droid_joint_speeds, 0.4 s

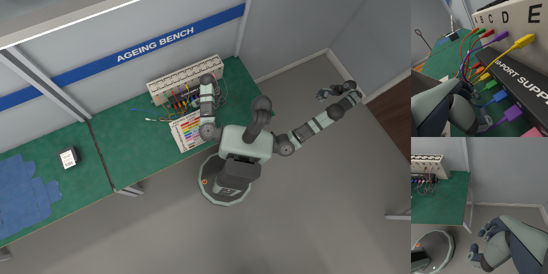R joints 138 38 -28 61 -63 -73 21, 446 -427 1153, -57 43 -71, 82 18 -55, 10, tips 15 24 91, 14 56 92, 5 36 62, -8 34 55. L joints 103 13 15 100 53 -1 127, 421 362 855, 37 15 -92, 63 -77 13, 10, tips 14 -24 90, 14 -56 91, 6 -37 63, -8 -34 55. Torso joints 824. Base. Camera -353 183 2523, 30 3 -95, 17 -98 2

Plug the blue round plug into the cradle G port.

[0.00, -0.01, -0.01, 0.01, 0.00, 0.01, 0.00, 0.88, 0.000, 0.000, 0.000, 0.000, 0.000, 0.000, 0.000, 0.000, 0.000, 0.000, 0.000, 0.000, 0.84, 0.18, -0.08, 0.57, 0.07, -0.10, -0.44, 0.88, 0.000, 0.000, 0.000, 0.000, 0.002, -0.001, 0.000, 0.000, 0.000, 0.000, 0.000, 0.000, 0.000, 0.000, 0.000, 0.000]
